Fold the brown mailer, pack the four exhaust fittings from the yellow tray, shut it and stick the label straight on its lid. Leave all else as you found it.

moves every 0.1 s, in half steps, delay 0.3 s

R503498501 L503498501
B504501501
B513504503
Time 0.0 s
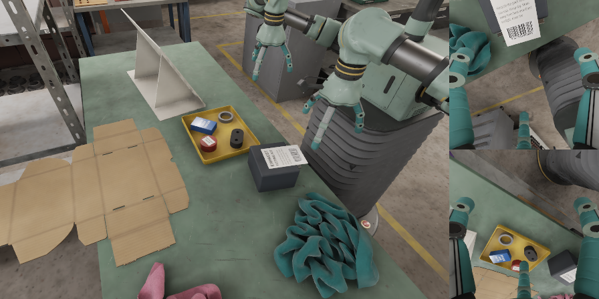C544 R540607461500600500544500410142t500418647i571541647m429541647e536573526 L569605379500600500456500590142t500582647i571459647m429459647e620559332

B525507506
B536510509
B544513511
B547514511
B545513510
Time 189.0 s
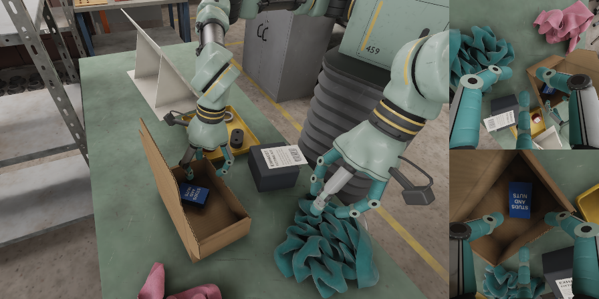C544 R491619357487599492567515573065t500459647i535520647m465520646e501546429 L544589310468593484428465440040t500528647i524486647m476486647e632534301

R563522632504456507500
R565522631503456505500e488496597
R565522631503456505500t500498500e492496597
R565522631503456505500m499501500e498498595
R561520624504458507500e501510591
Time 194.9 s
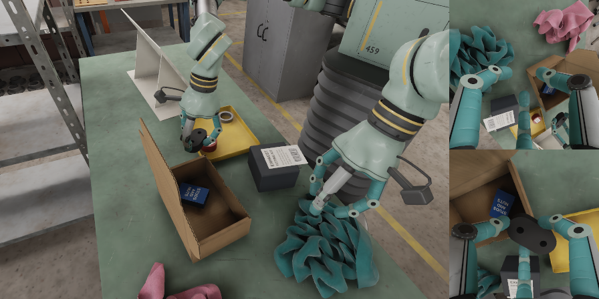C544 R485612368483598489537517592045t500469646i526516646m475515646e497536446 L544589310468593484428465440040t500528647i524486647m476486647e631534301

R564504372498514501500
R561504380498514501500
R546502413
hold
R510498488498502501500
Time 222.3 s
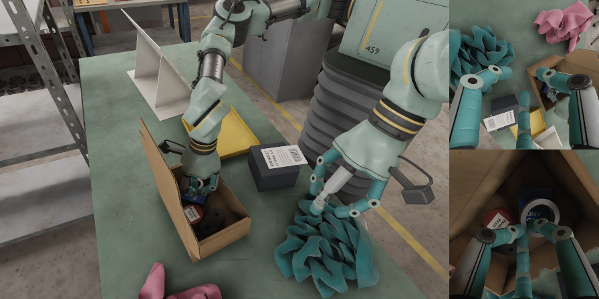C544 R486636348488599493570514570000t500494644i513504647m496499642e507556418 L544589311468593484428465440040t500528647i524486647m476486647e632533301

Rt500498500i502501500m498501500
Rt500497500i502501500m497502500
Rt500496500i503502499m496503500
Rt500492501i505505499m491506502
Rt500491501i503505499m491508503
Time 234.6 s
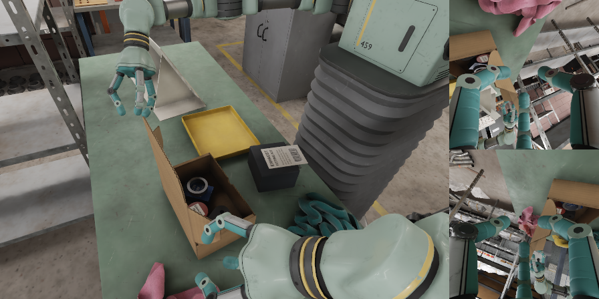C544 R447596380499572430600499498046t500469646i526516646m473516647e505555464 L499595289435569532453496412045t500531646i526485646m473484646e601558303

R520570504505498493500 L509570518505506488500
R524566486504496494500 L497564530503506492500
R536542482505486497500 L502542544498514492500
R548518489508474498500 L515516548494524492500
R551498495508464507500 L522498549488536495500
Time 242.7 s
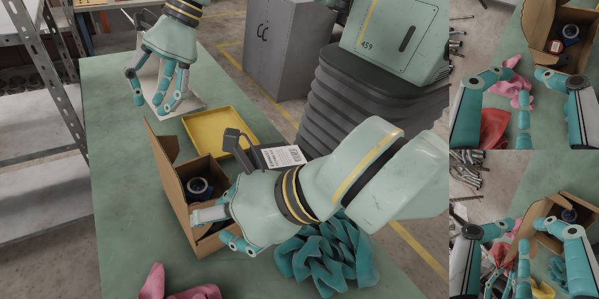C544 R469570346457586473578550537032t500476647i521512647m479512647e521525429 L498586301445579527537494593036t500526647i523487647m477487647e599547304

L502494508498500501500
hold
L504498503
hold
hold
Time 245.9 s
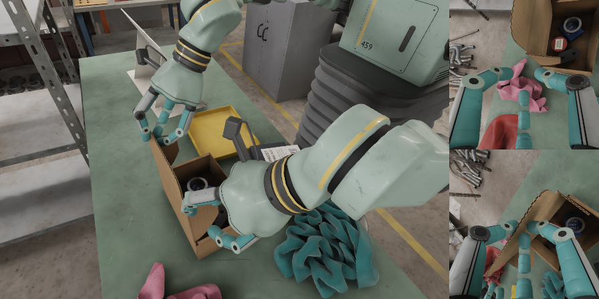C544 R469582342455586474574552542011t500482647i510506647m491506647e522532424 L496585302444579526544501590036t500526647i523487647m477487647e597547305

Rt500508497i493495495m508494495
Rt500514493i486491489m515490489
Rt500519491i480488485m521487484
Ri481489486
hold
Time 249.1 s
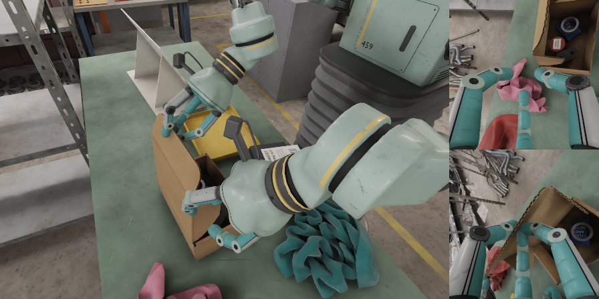C544 R477586347436566461556575534002t500483647i505500644m495500645e514530439 L496585302444579526544501590036t500526647i523487647m477487647e597547305

R496542502495502509500
R496528502
hold
hold
hold
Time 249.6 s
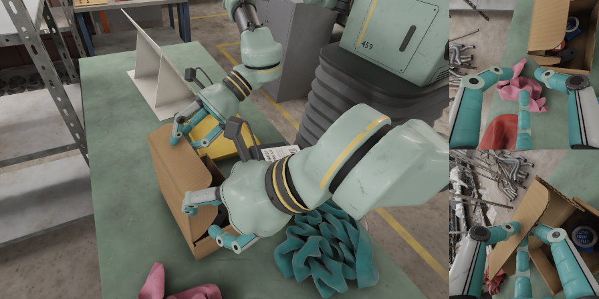C544 R479593348429556457548583529000t500486645i505500645m495500645e513536439 L496585302444579526544501590036t500526647i523487647m477487647e597547305

R500508504501500497500t500517491i479490484m522490483 L479500539500498500500t500503500i502498500m498499500
Rt500520489i475488480m526488479 L459504570500494500500
Rt500521489i475488479m526487478 L450516583i502499500
L460526569
Rt500520489 L477536540
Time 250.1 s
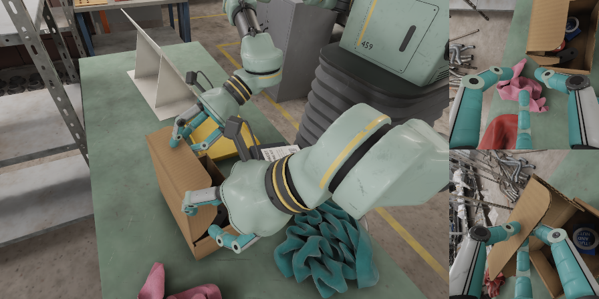C544 R479594348428555457547584528000t500486645i505501645m495501645e512536439 L495585304444579526544501590038t500527647i523486647m476486647e595547306

L492540520t500501500i501500500m499499500
R500508504t500515492i482492486m519491485 L499530507
R500508504t500505498i497500496m503500496 L502522504i501499500
R501504506t500495502i510507501m490507501 L501520502496500497500t500502501
R503504505t500496502 Lt500503501m499500500
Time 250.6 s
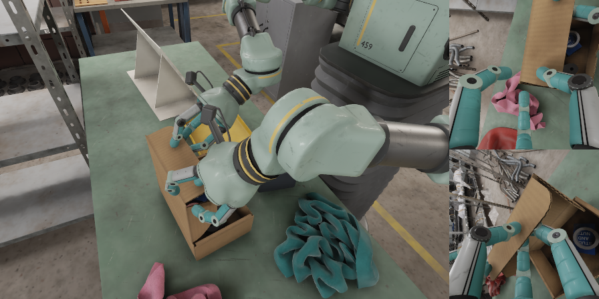C544 R479594348429555456547584528000t500487645i505501645m495501645e512537439 L488590314444579525542501591041t500528646i525486647m475486647e592550309

Rt500490502i515507502m485507501 L498516501496502497500t500503501
R502498504t500494501 Lt500504501i501500500
R504496504t500494500i512505500m487505500 L502512504
R505496506t500497500i509503500m490503500 L502510504497500499500t500504502m499499500
R505498506t500496500i509503500m491503500 L502512504496500497500
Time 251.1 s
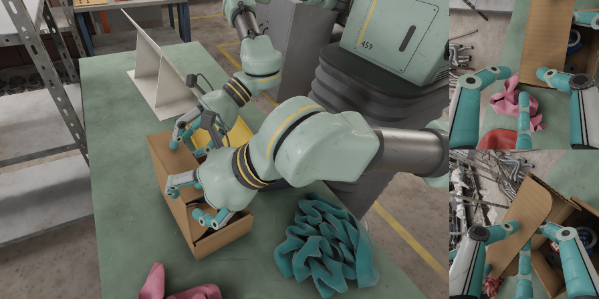C544 R479596348429556457548583529019t500482646i514510646m486510646e512537439 L488592314444579525542501591043t500529646i526485647m474485647e591551309

R508498507t500495500i508503500m492502500
R521498514i506501499 Lt500503501
R534498523t500495500i505501499m495501499e503482501 L500510504
R546496531i502500499m498500499e506466499
R550494533t500495500i501500500e510456497 Lt500503501i501499500
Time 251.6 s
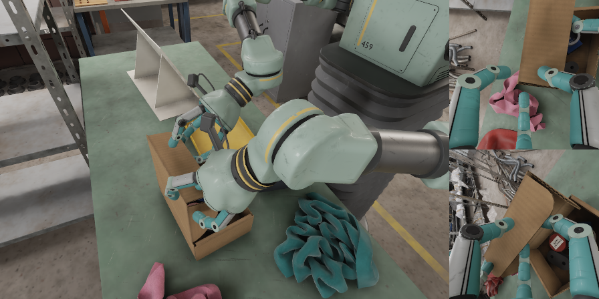C544 R480596349429556457548583529045t500474647i528517647m472517647e512537439 L488593314445580525543501590046t500531647i527485647m473484647e591551309

R538480532504502489500i497499501m503499501e507458505 L500508504496504500500
R520466528509504478500t500495500i499501501m501501501e503458519 L498514501495506498500t500503500m499500499
R505452524512506470500 L498522501493506495500t500502500
R495446518513506467500t500495500i502502500m498502500 L499524503493504495500i501499500m498499500
R483446511514504469500 L502524504492504493500
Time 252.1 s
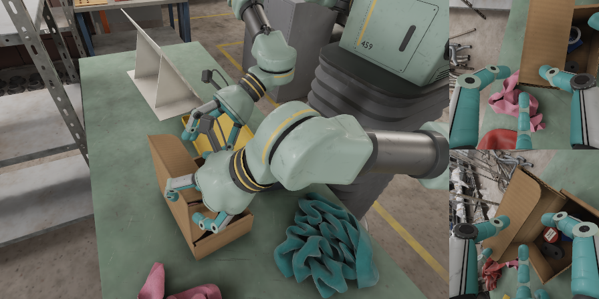C544 R488595354430558458550582529054t500467647i532517646m468517646e513528441 L488594314446580525544502590048t500533647i527484647m473484647e590551310

R469446500514502471500t500496500i503502500m497502500 L506522504493504495500
R448448486515498472500t500496500i503502500m497502500 L505516502494502496500t500499500
R431452474517494476500t500496500i503502500m497502500
R421456468518492478500t500496500i504502500m496502500
R420460468519492479500t500497500 Lt500498500
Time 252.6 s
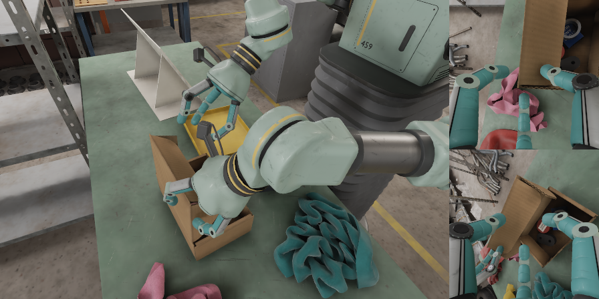C544 R487586357442574466566568534061t500462647i533519647m467519647e514522445 L488598314449583524547503588051t500535647i528483647m471484647e588552312

R442468477513494485500 L504502500
hold
R490490498 Lt500498500
hold
Lt500498499
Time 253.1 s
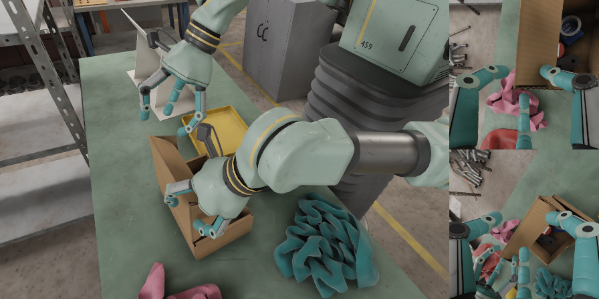C544 R472578351456586474574551544070t500457647i537522647m463521647e518523435 L488599314450584523547504588051t500534647i528483647m471484647e588552312

hold
hold
L503474501
L504446500t500498500
L506418499
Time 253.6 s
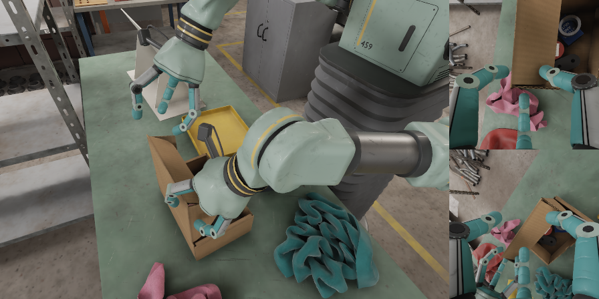C544 R471577350457586474574550545071t500456647i537522647m463522647e518524433 L488599314450584523547504588050t500533646i528483647m471484647e588552312

R504498503t500499500i501501500m499501500 L516410492499498498500
R511502495502500499500 L540422473501488497500
R517508485503502496500t500498500i502501500m498501500 L570440452505476493500t500499500i498501500m502501500
R524512477t500499500 L599472444510460488500t500500501i499501500m501501500
R527516473502502495500 L616496449514446484500t500499500i498502500m503501500
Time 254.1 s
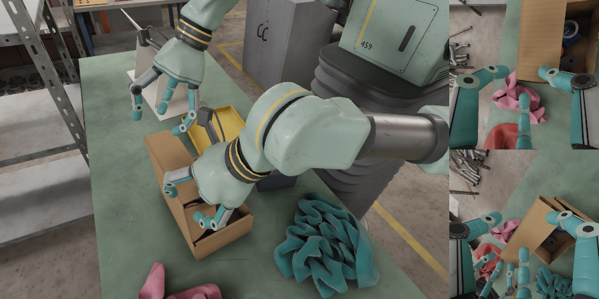C544 R470577350457586474574550545071t500456647i538522647m462522647e518524433 L489589313450584522547504588049t500532646i528483647m471484647e589546311

R529526481502500495500 L618518473518434482500t500496499i495503498m505503498e597514443
R532536493504500494500 L615530492522428480500t500497500i497502500m503502500
R537542511505500493500 L608538507523424480500t500494499i493504498m507504498
R541540524506500490500 L605538513522422478500t500498501i499501501m501501501
R545538531505500488500 L604538516522422478500t500496499i495503499m505503499
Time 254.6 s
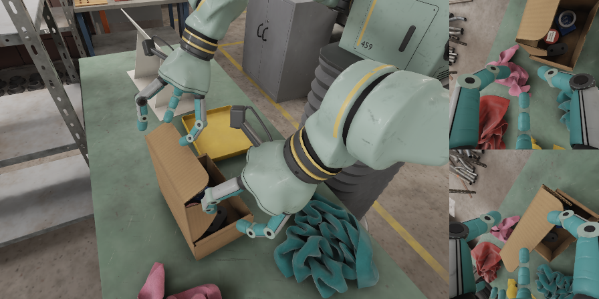C544 R474580345459588476576547545074t500455647i539523647m461523647e521526428 L507583303452586514520495598044t500530646i526485646m474485646e606542300

R545538533507500488500 L598536514521426479500t500491497i489506496m511506496
R546540531508500485500 L572524509515446486500t500501500i501499500m499499500
R546542529510500484500 L541512506t500503501
R542544526509500482500 Li507496503m494496503
R537544524510500484500i500501500m501500500 Lt500502501
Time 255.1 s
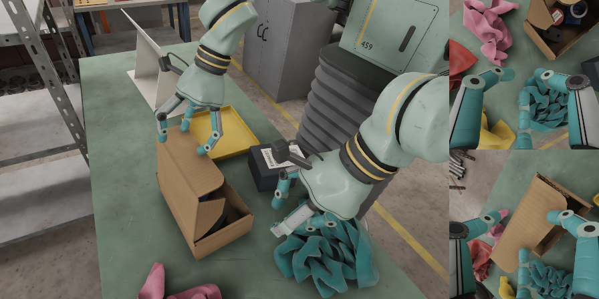C544 R483590349466592480579540547074t500455647i539522647m461522646e519528431 L531593304461592503461480590023t500521645i516491644m483491644e624545293

R534546523510500484500
R532550524510500484500i499500500
R531554522510500484500t500505499i495497499m505497499
R528554520510500484500t500508499i490494498m510494498
R519540515507500488500t500501500i501500500m499500500
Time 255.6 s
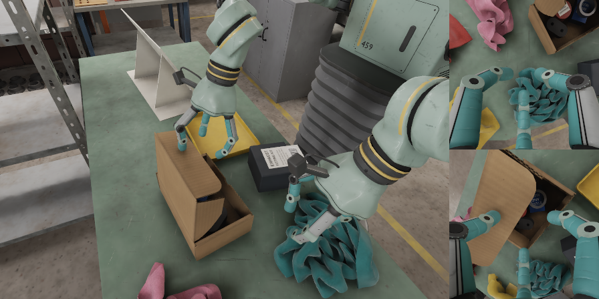C544 R492599354476596486583528549075t500454646i539523647m461522647e517531432 L534594305463593502453479586036t500526647i523487647m478487647e625546292

Rt500497501i503502501m496502501
Rt500495501
Rt500497501
L502496504
Rt500501500i501500500
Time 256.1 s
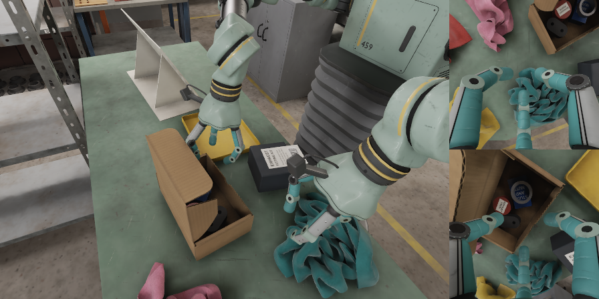C544 R496607357485598491585518550070t500457646i537521646m463521646e517535431 L534594304463593502453479586036t500526647i523487647m478487647e625546292

Rt500501500
hold
R501498502 L499498503
hold
hold
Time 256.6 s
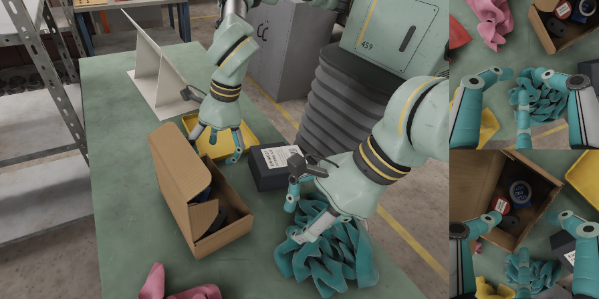C544 R496607357485598491585518550072t500456647i538522647m462522647e517535431 L534594304463593502453479586036t500526647i523487647m478487647e625546292

hold
R509462513496500506500t500504500i496498500m504498500
R512428521493500512500t500506499i492496499m508496499
R510394524490500516500t500503500i497498500m503499500
R503386519490500516500t500508498i491495498m509495498 L502496504
R487386509491500513500t500499500i502501500m499501500
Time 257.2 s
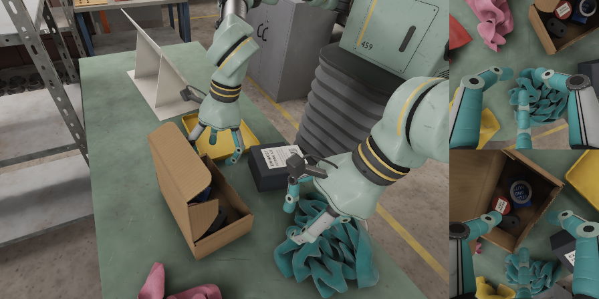C544 R496605357483598490584519550069t500458647i537521647m463521647e516532433 L533594304463593502453479586036t500526647i523487647m478487647e625546292

R470396497493500512500t500499500
R442424482495500512500i504502501m496502501
R419456467494500510500
R401484458494500510500
R397502455495500507500
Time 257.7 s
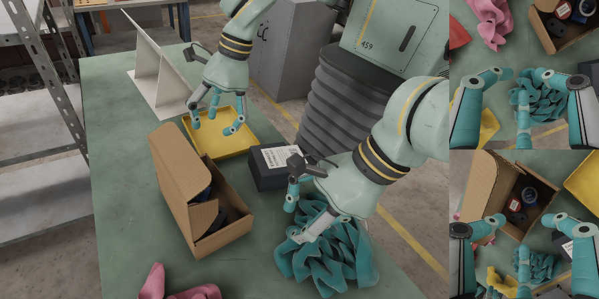C544 R495585359474595484582530549060t500461646i533519646m468519646e517521438 L534594304463593502453479586036t500526647i523487647m478487647e625546292

R418522465496500506500
R448540477
R481554494501500502500
R500562504502500499500
R504564507502500495500
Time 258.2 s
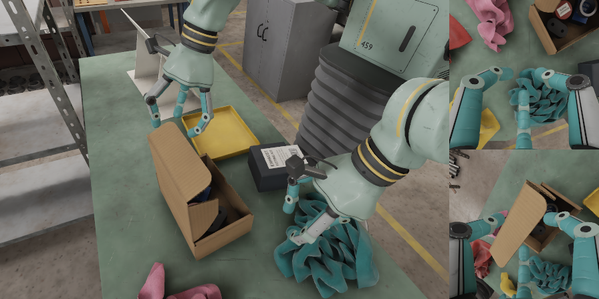C544 R476581350469593481580536548063t500460646i535520647m466520647e521525428 L533594304463593502453479586036t500526647i523487647m478487647e625546292

R501566506505500491500
R503556505505500488500t500504500i495497499m506497499
R509544509509500487500t500509498i489494497m513493497
R523530515508500485500t500515496i481490494m520489494
R533516522508500485500t500516495i481490493m520489493
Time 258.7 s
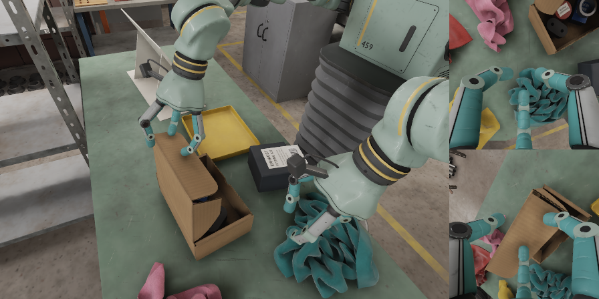C544 R474593349471594482581534548063t500460646i534519646m465519646e521534424 L534594304463593502453479586036t500526647i523487647m478487647e625546292

R544510530508500485500t500509498i491495497m509494497
R552510532509500487500t500498501i507503503m493503503
R559516533509500487500t500488503i519510506m481509506
R563524529509500487500t500492503i517508506m483508506
R564534526507500488500t500489502i519510504m480509504
